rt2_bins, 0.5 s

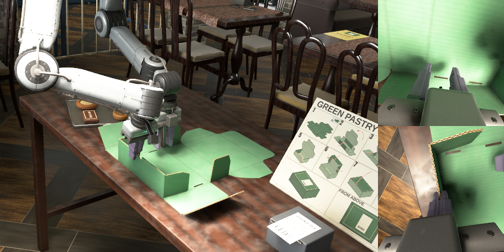R 215 -138 852, -17 20 -97, 72 69 1, 3. L 286 -7 833, 0 0 -100, -73 -69 0, 38. Base. Camera 442 -1364 1545, -5 90 -43, 99 10 9

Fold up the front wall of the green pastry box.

0 129 129 126 128 128 128 245 135 163 171 128 128 129 43 128 128 128
